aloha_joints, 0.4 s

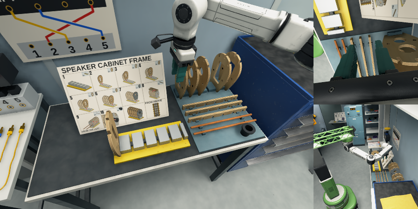R joints 76 80 -84 91 -100 94 -47, 773 -235 250, 3 2 -100, 88 -47 2, 36. Torso joints 444. Base. Head -44 50. Camera 498 141 625, 46 -45 -77, -69 -72 0
[1.326, 1.394, -1.474, 1.592, -1.738, 1.639, -0.827, 0.38, 0.444, 0.000, 0.000, 0.000, -0.768, 0.874]

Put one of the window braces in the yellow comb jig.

[1.509, 1.354, -1.429, 1.540, -1.787, 1.542, -0.555, 0.38, 0.444, 0.000, 0.000, 0.000, -0.767, 0.874]
